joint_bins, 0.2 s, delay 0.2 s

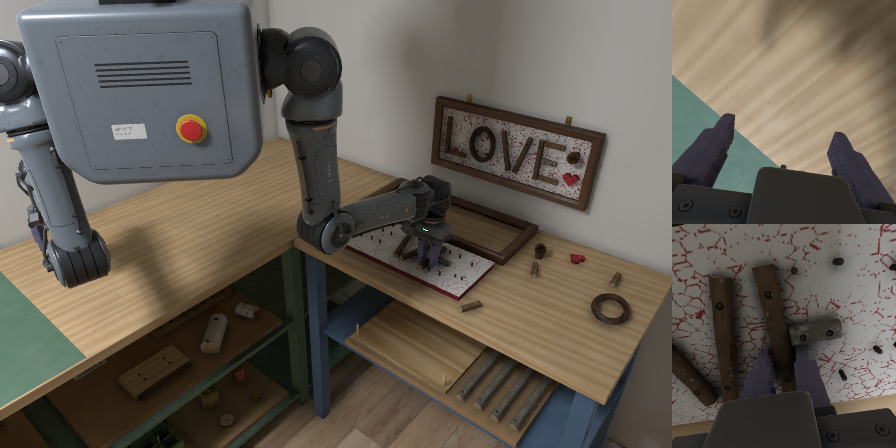R joints -1 -1 52 88 1 -87 -7, 274 -546 28, 0 0 -100, -72 -70 0, 24. L joints -16 -9 29 120 -1 -101 -38, 286 390 129, 0 0 -100, -14 -99 0, 94. Torso joints 645. Base. Camera -892 -227 869, 85 -5 -52, -7 -100 -2

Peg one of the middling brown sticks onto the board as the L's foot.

126 125 136 142 129 118 127 78 128 128 128 128 128 128 128 255 128 128 128 128
